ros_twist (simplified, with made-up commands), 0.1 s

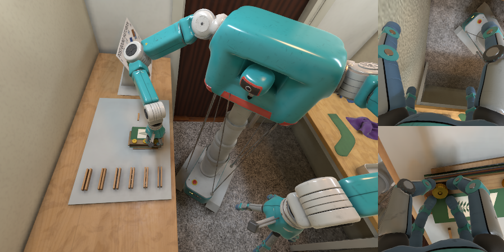R 348 -294 52, 0 -1 -100, -35 -94 0, 25, tips 0 -19 123, 19 0 123, 0 19 123, -19 0 123. L 518 180 298, 0 0 -100, 0 -100 0, 126, tips 0 73 123, 73 0 123, 0 -73 123, -73 0 123. Base. Camera 714 -18 793, -57 -20 -79, -48 87 13

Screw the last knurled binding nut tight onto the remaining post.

right_twist: {linear: {x: 0.000, y: 0.003, z: 0.005}, angular: {x: 0.00, y: 0.00, z: 0.51}}
right_gripper: {position: 0.028}
right_thumb: {thumb_x: 0.000, thumb_y: -0.010, thumb_z: -0.001}
right_index: {index_x: 0.000, index_y: 0.000, index_z: 0.000}
right_middle: {middle_x: 0.000, middle_y: 0.000, middle_z: 0.000}
right_ring: {ring_x: 0.000, ring_y: 0.000, ring_z: 0.000}
left_twist: {linear: {x: 0.000, y: 0.000, z: 0.000}, angular: {x: 0.00, y: 0.00, z: 0.00}}
left_gripper: {position: 0.126}
left_thumb: {thumb_x: 0.000, thumb_y: 0.000, thumb_z: 0.000}
left_index: {index_x: 0.000, index_y: 0.000, index_z: 0.000}
left_middle: {middle_x: 0.000, middle_y: 0.000, middle_z: 0.000}
left_ring: {ring_x: 0.000, ring_y: 0.000, ring_z: 0.000}
cmd_vel: {linear: {x: 0.000, y: 0.000}, angular: {z: 0.00}}
